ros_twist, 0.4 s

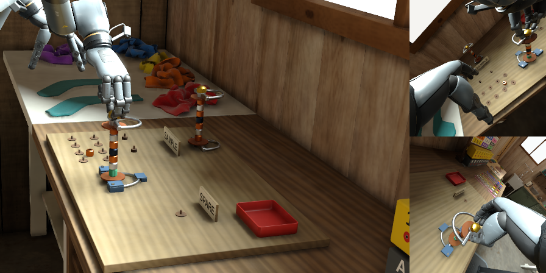R 520 53 194, -1 0 -100, 15 -99 0, 29, tips 17 24 124, 26 70 124, 6 69 124, -13 40 66. L 442 302 240, -1 0 -100, -99 16 1, 96, tips 17 13 122, 29 -106 123, 6 -107 125, -18 -107 121. Base. Camera 116 -1359 630, 39 87 -32, 92 -39 7

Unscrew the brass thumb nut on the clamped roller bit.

right_twist: {linear: {x: 0.000, y: 0.000, z: -0.001}, angular: {x: 0.00, y: 0.00, z: -0.05}}
right_gripper: {position: 0.028}
right_thumb: {thumb_x: 0.000, thumb_y: 0.000, thumb_z: 0.000}
right_index: {index_x: 0.000, index_y: 0.000, index_z: 0.000}
right_middle: {middle_x: 0.000, middle_y: 0.000, middle_z: 0.000}
right_ring: {ring_x: 0.000, ring_y: 0.000, ring_z: 0.000}
left_twist: {linear: {x: 0.000, y: 0.000, z: 0.000}, angular: {x: 0.00, y: 0.00, z: 0.00}}
left_gripper: {position: 0.096}
left_thumb: {thumb_x: 0.000, thumb_y: 0.000, thumb_z: 0.000}
left_index: {index_x: 0.000, index_y: 0.000, index_z: 0.000}
left_middle: {middle_x: 0.000, middle_y: 0.000, middle_z: 0.000}
left_ring: {ring_x: 0.000, ring_y: 0.000, ring_z: 0.000}
cmd_vel: {linear: {x: 0.000, y: 0.000}, angular: {z: 0.000}}
